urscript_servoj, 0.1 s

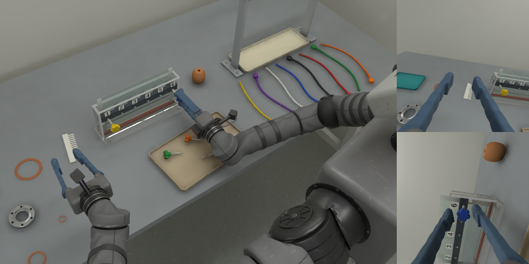R joints 42 15 -80 83 -21 -91 18, 673 -46 96, 99 -14 0, -4 -30 -95, 42. L joints 44 78 -70 114 -25 -34 -59, 628 394 204, 97 -15 -18, -15 -99 0, 42. Camera -41 622 1118, 44 -46 -77, -69 -72 5
servoj([0.7292, 0.2567, -1.3978, 1.4541, -0.3698, -1.5910, 0.3225]) # right
rq_move(169) # right
servoj([0.7659, 1.3638, -1.2232, 1.9815, -0.4353, -0.5881, -1.0363]) # left
rq_move(168) # left

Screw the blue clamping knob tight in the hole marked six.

servoj([0.6894, 0.3008, -1.3945, 1.6197, -0.3237, -1.6985, 0.2014]) # right
rq_move(153) # right
servoj([0.7661, 1.3638, -1.2233, 1.9819, -0.4337, -0.5890, -1.0375]) # left
